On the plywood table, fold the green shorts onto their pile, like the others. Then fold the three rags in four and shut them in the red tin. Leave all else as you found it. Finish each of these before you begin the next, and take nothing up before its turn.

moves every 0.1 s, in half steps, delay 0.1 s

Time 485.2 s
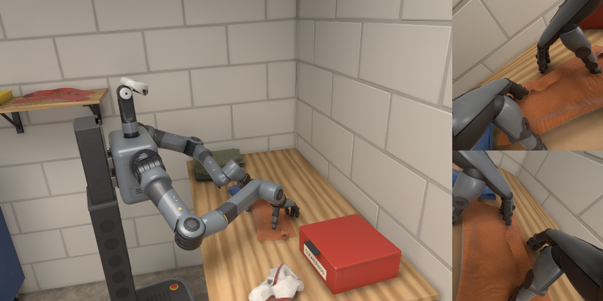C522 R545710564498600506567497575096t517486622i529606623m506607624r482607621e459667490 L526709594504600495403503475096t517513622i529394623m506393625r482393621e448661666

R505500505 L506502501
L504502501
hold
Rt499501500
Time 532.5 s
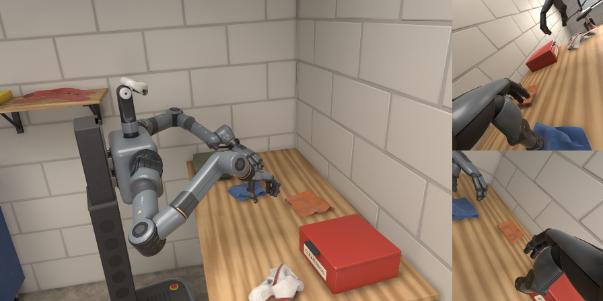C522 R523662534512599508582485555050t517513623i527580624m506580624r484580621e429659474 L516680625520597484424526559080t517502624i528405625m506404625r483405621e422632708

hold
hold
B500500499
B500500495
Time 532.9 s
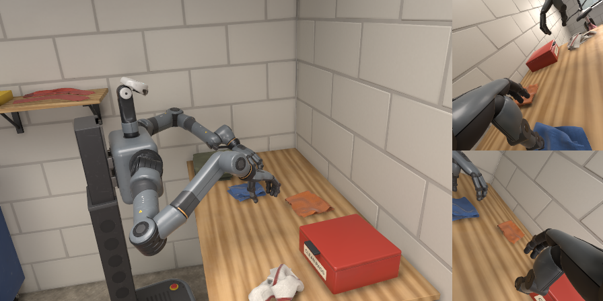C522 R522662534512599508582486555050t517513623i527580624m506580624r484580621e429658474 L516680625520597484424526559080t517502624i528405625m506404625r483405621e422632708

R500500500 B500500489
B500500481
B500500475
R499500496 B500500468
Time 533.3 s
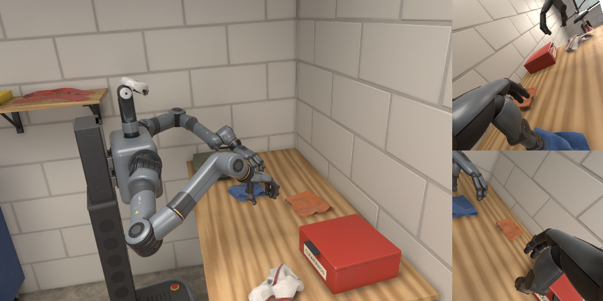C522 R520662527512599507585486551050t517513623i527580624m506580624r484580621e424658472 L518680619519597483427526563080t517502624i528405625m506404625r483405621e428632706

L500500498 B500500463
B500500457
B500500452
B500500447
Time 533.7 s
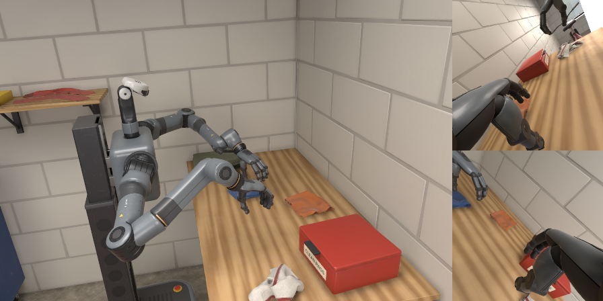C522 R511662510513599506590486540050t517513623i527580624m506580624r484580621e409659468 L520680602517597481435526572080t517502624i528405625m506404625r483405621e442632700

R498500498 L500498498 B500500442
B500500437
B500500432
B500500428
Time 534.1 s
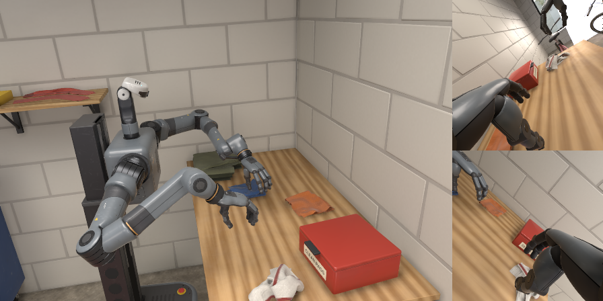C522 R495662488514599503596486523050t517513623i527580624m506580624r484580621e386659465 L521680576513597478449526582080t517502624i528405625m506404625r483405621e462632687

B500500425
B500500421
L500500498 B500500419
B500500417
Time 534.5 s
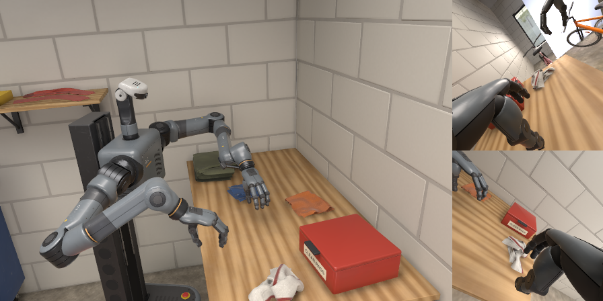C522 R469662465514599500599486500050t517513623i527580624m506580624r484580621e358659468 L514680544508597475470526592080t517502624i528405625m506404625r483405621e483632666

B500500416
R498500500 B500500414
B500500413
B500500413
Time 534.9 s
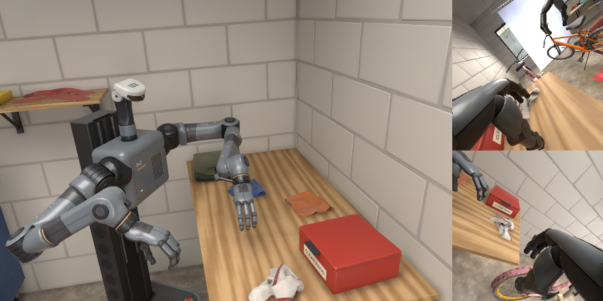C522 R435663447514599497596486475050t517513623i527580624m506580624r484580621e328659478 L499680512501597474494526596080t517502624i528405625m506404625r483405621e499632638

B500500414
B500500414
B500500416
B500500417
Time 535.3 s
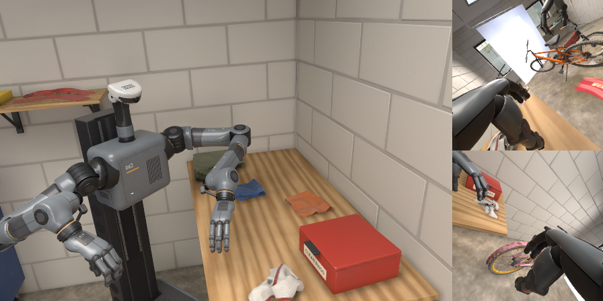C522 R398663439512599493586486452050t517513623i527580624m506580624r484580621e302659495 L476680486495597475518526595080t517502624i528405625m506404625r483405621e508632607

B500500420
L500500502 B500500422
B500500427
B500500431
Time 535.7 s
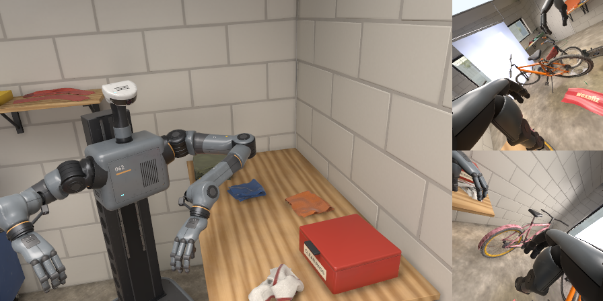C522 R363663440511599491573486433050t517513623i527580624m506580624r484580621e283659517 L450680467489597477540526588080t517502624i528405625m506404625r483405621e510632577

B500500435
B500500439
R502500500 B500500443
B500500449
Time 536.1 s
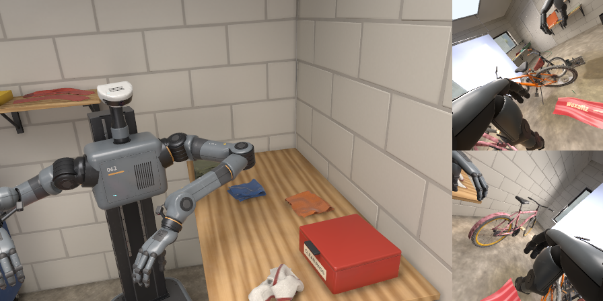C522 R336663446509599489559486421050t517513623i527580624m506580624r484580621e272659536 L427680457485597479555526579080t517502624i528405625m506404625r483405621e505632554

B500500455
R502498500 L502500502 B500500461
B500500467
B500500473
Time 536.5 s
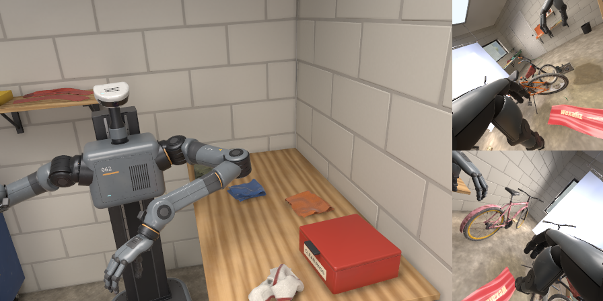C522 R319662452507599488549486414050t517513623i527580624m506580624r484580621e266659550 L411680453483597481564526572080t517502624i528405625m506404625r483405621e501632540

L502500500 B500500479
R502500500 B500500486
L504498499 B500500492
B502500497
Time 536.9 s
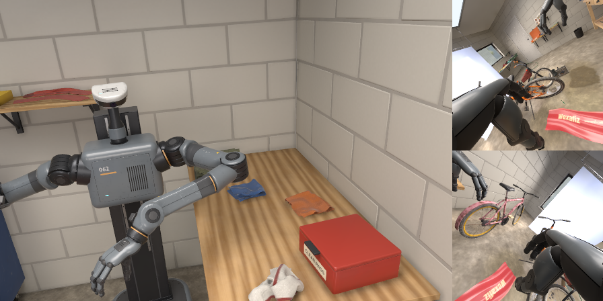C522 R313663456507599487545486412050t517513623i527580624m506580624r484580621e265659555 L405680451482597482568526569080t517502624i528405625m506404625r483405621e498632535

B511500500
L500502500 B525500501
B539500501
B549500501
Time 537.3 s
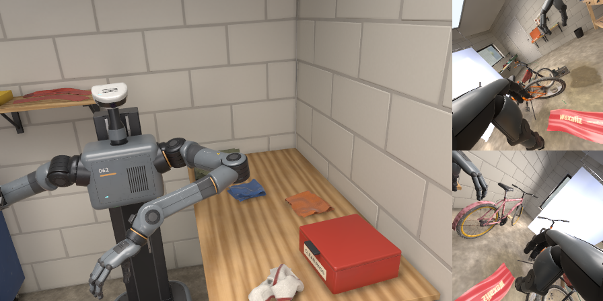C522 R315662447507599487545485412050t517513623i527580624m506580624r484580621e267659546 L407680443482597481568526569080t517502624i528405625m506404625r483405621e501632525

B556500501
B560500501
B562500501
B560500500
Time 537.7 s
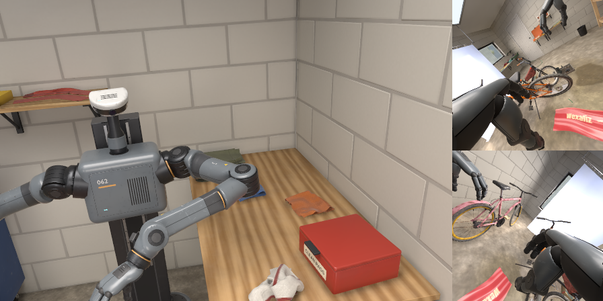C522 R322662422507599487545486412050t517513623i527580624m506580624r484580621e274659521 L414680418482597482568526569080t517502624i528405625m506404625r483405621e508632501

B554500500
B546500500
B534500500
B522500500
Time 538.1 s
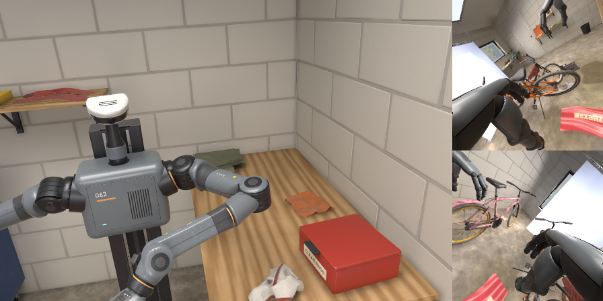C522 R328663401506599488545486412050t517513623i527580624m506580624r484580621e279659502 L420681397482597482568526569080t517502624i528405625m506404625r483405621e513632481

hold
B501500504
B499500509
B500500517
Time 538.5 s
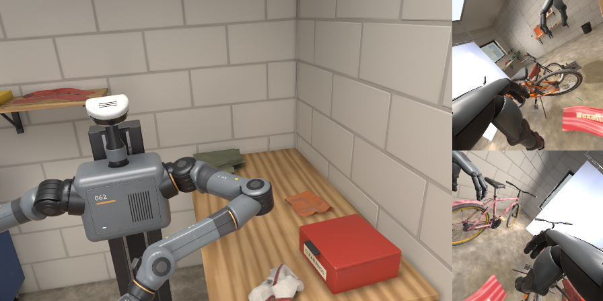C522 R329662400507599487546486412050t517513623i527580624m506580624r484580621e280659498 L421680397482597481567526569080t517502624i528405625m506404625r483405621e514632481

B500500523
R504500497 B500500530
R504500499 B500500535
R502498502 B500500541
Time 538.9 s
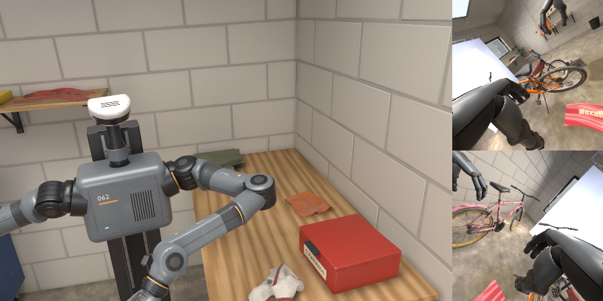C522 R341663394508599488553486417050t517513623i527580624m506580624r484580621e283659489 L432680398484597480561526575080t517502624i528405625m506404625r483405621e518632490

L502498502 B500500546
B500500551
R502500500 B500500556
B500500561
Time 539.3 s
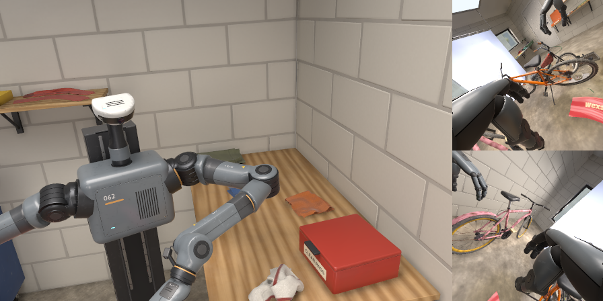C522 R363663387509599490565486425050t517513623i527580624m506580624r484580621e291658472 L452680405487597478549526583080t517502624i528405625m506404625r483405621e523632509

B500500565
B500500570
R502500500500498500500 L502500500 B500500574
L502500502 B500500577
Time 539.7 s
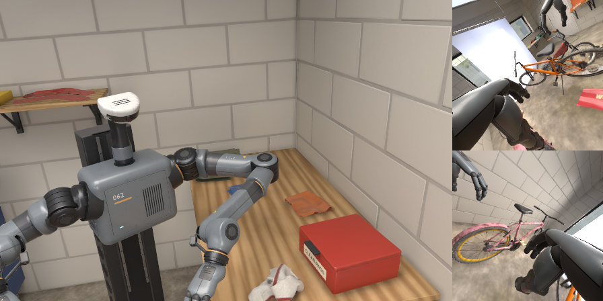C522 R393663383511599492579486441050t517513623i527580624m506580624r484580621e306658451 L477680419491597476531526591080t517502624i528405625m506404625r483405621e525632535

B500500580
B500500582
B500500584
B500500585
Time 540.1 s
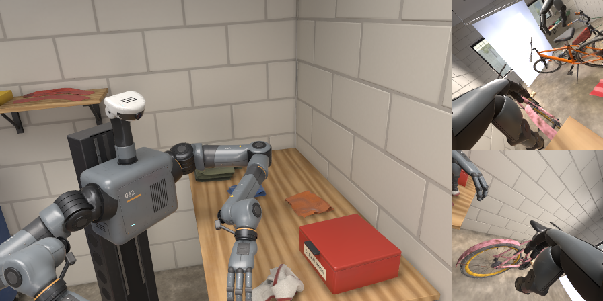C522 R429663386513599495591486462050t517513623i527580624m506580624r484580621e328658431 L502680441497597474508526596080t517502624i528405625m506404625r483405621e521632566

B500500586
B500500588
B500500588
B500500587
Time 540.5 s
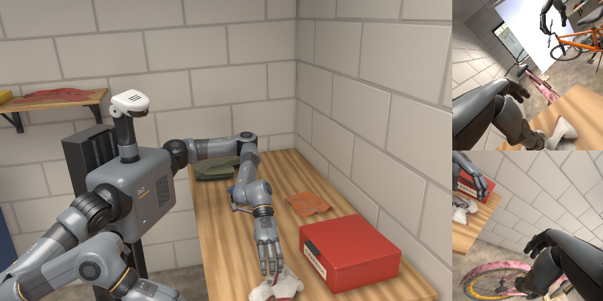C522 R466663399514599498598486486050t517513623i527580624m506580624r484580621e356658416 L522680471504597475483526595080t517502624i528405625m506404625r483405621e508632596

B500500585
B500500585
B500500582
B500500580
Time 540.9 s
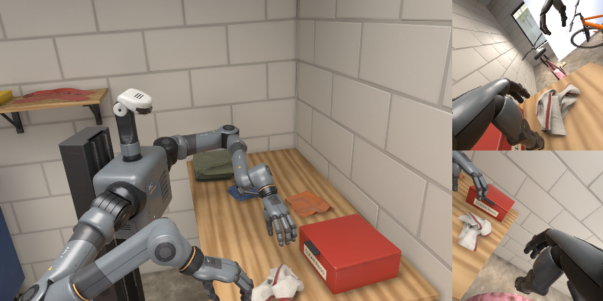C522 R497663420514599502598486511050t517513623i527580624m506580624r484580621e387658410 L533680504510597476460526588080t517502624i528405625m506404625r483405621e489632621

B500500576
B500500574
B500500570
B500500566
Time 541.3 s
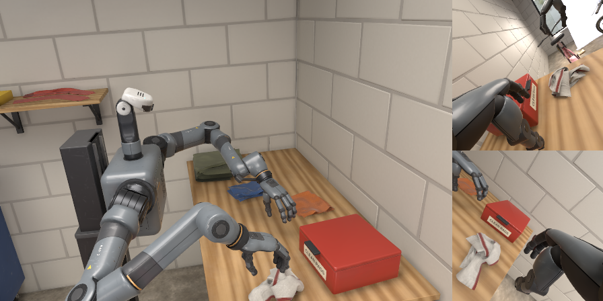C522 R519663445513599505593486533050t517513623i527580624m506580624r484580621e414658410 L536680535515597479442526577080t517502624i528405625m506404625r483405621e467632639

B500500561
B500500557
L500500498 B500500552
R498500498 B500500546
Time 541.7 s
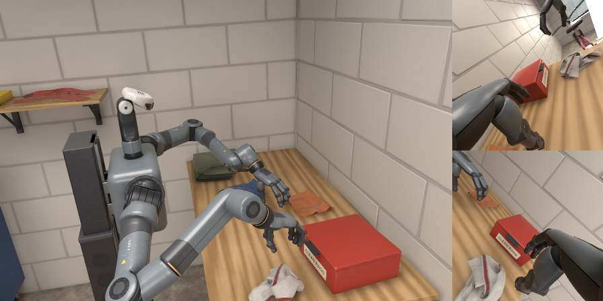C522 R533663467512599507586486549050t517513623i527580624m506580624r484580621e435658415 L534680559519597482429526566080t517502624i528405625m506404625r483405621e447632649

B500500540
B500500534
R500498498 B500500529
L500500498 B500500523
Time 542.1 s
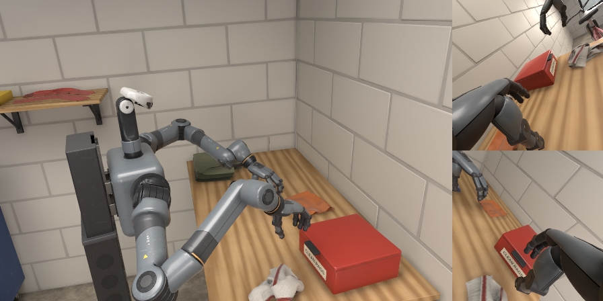C522 R539663482511599508581486558050t517513623i527580624m506580624r484580621e447659419 L530680573521597484422526558080t517502624i528405625m506404625r483405621e434632654

R500500498 B500500516
R500500498500502500500 L502500498 B500500510
hold
hold
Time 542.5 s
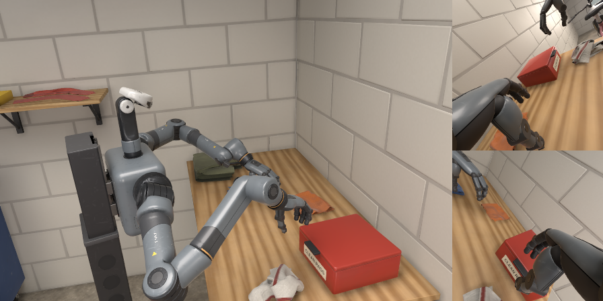C522 R540662486511599509579486560050t517513623i527580624m506580624r484580621e451659421 L529680577521597485421526555080t517502624i528405625m506404625r483405621e430632655

hold
R504508487500490500500t500503500i500499500r500498500 L496506470496506497500t500495500i500505500m500505500r501506500 B500500500
R509514475498478500500t500510500i500495500m500498500 L492510441493514493500t500489500i499510500m500511500r501512500
R512518468498474502500t500504500i500498500m500499500 L490514427493518491500t500489500i499511500m500511500r501512500
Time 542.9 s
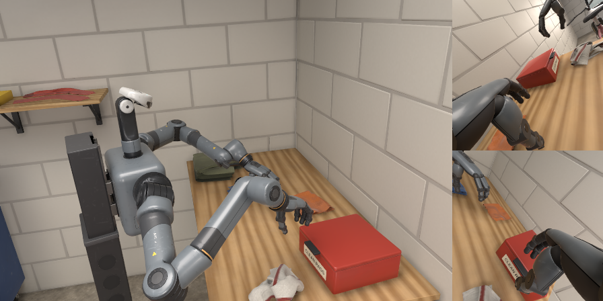C522 R541664484510599509574486566047t517516623i526579624m506579624r485579621e451659421 L528681571523596481424529558071t517497624i528410625m506409625r484411621e432635654

R512520466498474502500t501510499i500494500m500496500 L490512427492518489500t500489500i499511500m500512500r501512500
R512520468498474500500t500496500i500501500m500499500 L488514429491516491500t500490500i499511500m500512500r501512500
R510516470498474500500 L489512431491516491500t500490500i499511500m500512500r500505500
R510516468498474502500 L491512431491516491500t500491500i500505500m500506500r500505500
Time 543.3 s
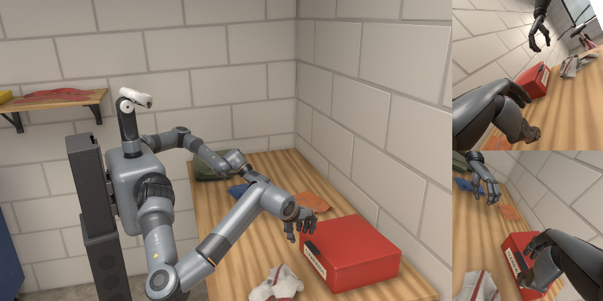C522 R544668477508599509560488579042t517518623i526577624m506577624r485578621e452660422 L526684555526593473434538565043t517484624i526424625m506424625r485425621e437643650

R512518468498474502500 L490514429491516491500t500498500i500504500m500504500r500503500
R512518468498474500500 L490514429491518491500t500497500
R512520468498474500500 L490516429491518491500t500498499i500504499m500502499
R510524472498474500500 L497518430491516491500t501492499i500506499m500503499
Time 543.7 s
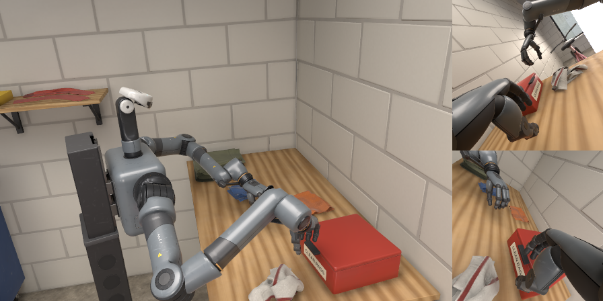C522 R546672470505599510543489590046t517516623i526578624m506577624r485578621e456660423 L524687539528589463446546570035t517479624i526428625m506428625r485428621e442651644

R507530477498474500500 L503524431491514493500t500499500i500500499m500499500
R507534477498474500500 L505528429489514493500i500498500m500499500
R509536477498474500500 L505528429489514493500
R509534477498476500500 L505528431489514495500
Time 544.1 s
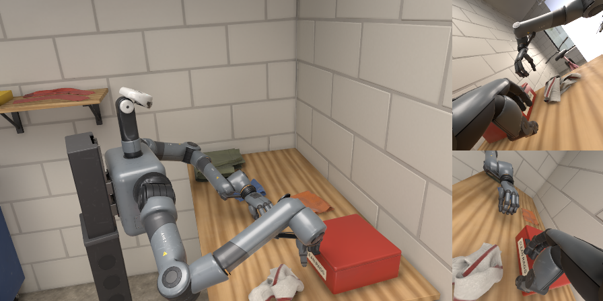C522 R548679465503600509525490596046t517516623i526578624m506577624r485578621e460660424 L524693523527584454456554572033t517478624i526428624m506428624r485428621e448658634

R507534477498476500500 L503526431489514495500
R507534477500474500500 L503528429491514493500
R507534477500474500500 L505528429491514493500
R507534477498474500500 L505528429489516493500
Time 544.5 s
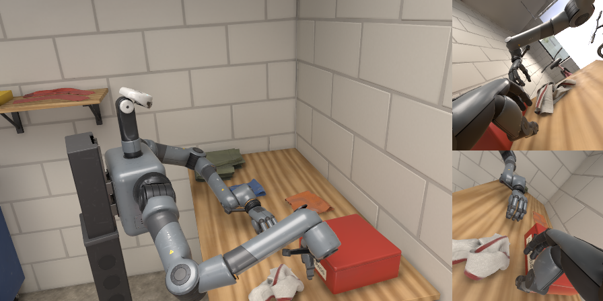C522 R549687460501600510506490599046t517516623i526578624m506577624r485578621e465660426 L525699508525580445466560572033t517478624i526428624m506428624r485428621e455660622

R507530479498476500500e525486507 L505526435489514495500
R504518487498486500500e517490504 L503516461
L500504488498502498500
R498498502500500500500
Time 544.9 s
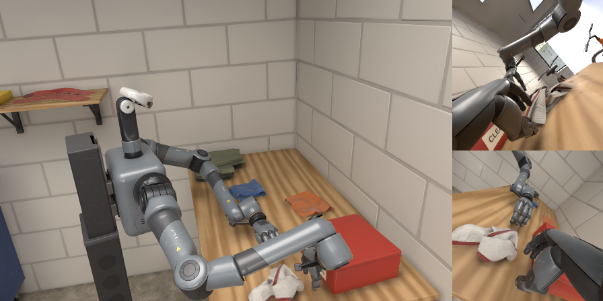C522 R550691456499600509495491599046t517516623i526578624m506577624r485578621e468658427 L526703498523576440472564571033t517478624i526428624m506428624r485428621e459659614

hold
L500502500502498500500
L501510492505494489500
L504516483508490481500
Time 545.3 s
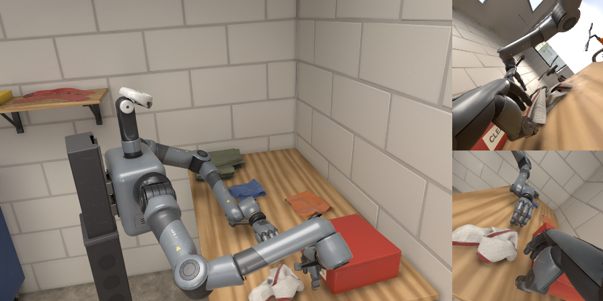C522 R550691457499600509495491599046t517516623i526578624m506577624r485578621e469658427 L526703498527576441473564572033t517478624i526428624m506428624r485428621e457663614

L506516481506492485500
L508510481501496494500
L509506481
L509502481
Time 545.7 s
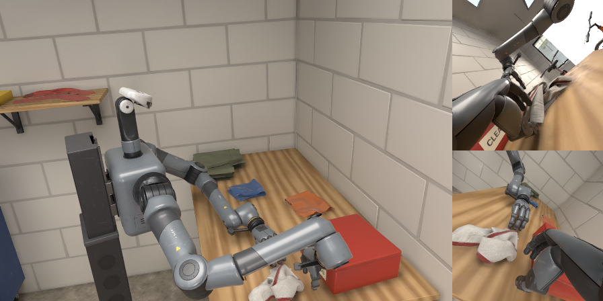C522 R550691457500600509495491599046t517516623i526578624m506577624r485578621e469658427 L528706493534576444475564572033t517478624i526428624m506428624r485428621e454672608

L508500481
L506500481
L506500481
L506500483
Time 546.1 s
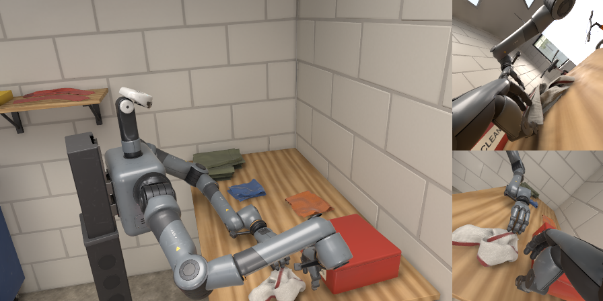C522 R550691457500600509495491599046t517516623i526578624m506577624r485578621e469658427 L529706489534576444475564572033t517478624i526428624m506428624r485428621e456671604

L503500490
hold
L500500500t500501500
hold
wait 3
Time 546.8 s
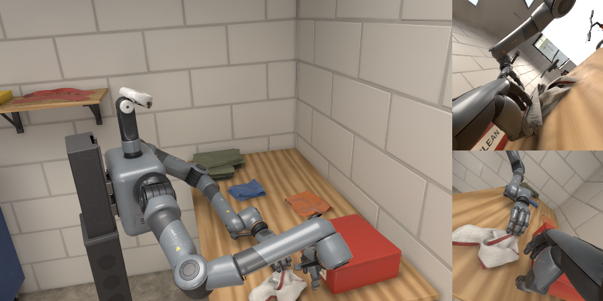C522 R550691457500600509495491599046t517516623i526578624m506577624r485578621e469658427 L530706488534576444475564572034t517478624i526428624m506428624r485428621e456671602

Le492514497
hold
Le483528492
L500500500504502499500t500497500i500502500m500503500r500503500e484526488
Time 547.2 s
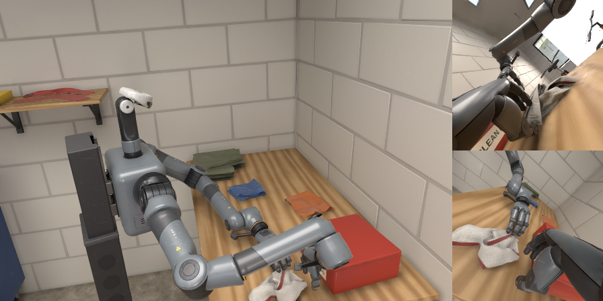C522 R550691457500600509495491599046t517516623i526578624m506577624r485578621e469658427 L530706488534576444475565572033t517478624i526428624m506428624r485428621e454674602

L500502498512508502500t500495500i500504500m500505500r500505500
L499504496523514507500
L497504496527518508500i500504500m500503500r500503500
L496504497527520506500t500492498i500503499r500505500e540424483
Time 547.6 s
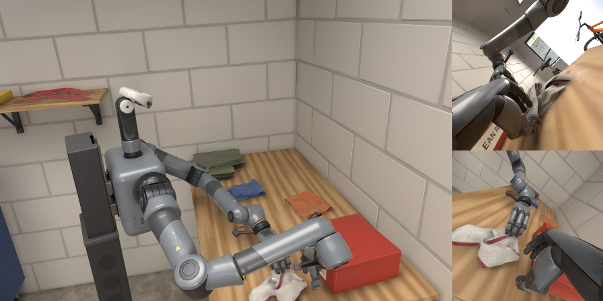C522 R550691457500600509495491599046t517516623i526578624m506577624r485578621e469658427 L529707488526584452480553582024t517473623i525432624m506433624r486433621e459665600

L496504497529520506500t502479493i499511497m500506498
L495504495529518504500t504470488i499516495m500509497r500504500e523450465
L495502495527516504500t503479492i499512497e521448463
L495502495527514504500t501493498i500505499m500504499r500503500e517446459
